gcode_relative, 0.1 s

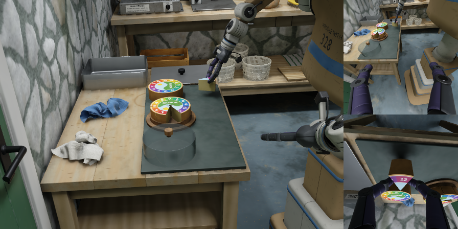R 274 -585 91, 47 -7 -88, 15 99 0, 30, tips 0 -24 146, 0 23 146. L 290 157 248, -7 -85 -51, -99 11 -4, 126, tips 0 75 146, 0 -74 147. Base. Camera 701 813 707, -16 -87 -47, -98 20 -4

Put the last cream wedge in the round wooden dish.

T1 G91 G1 X8.1 Y8.7 Z13.6 A0.0 B-0.1 C-3.4 S15.0
T1 M100 (thumb) 0.0 1.2 -0.5
T1 M100 (index) 0.0 -1.3 -0.1
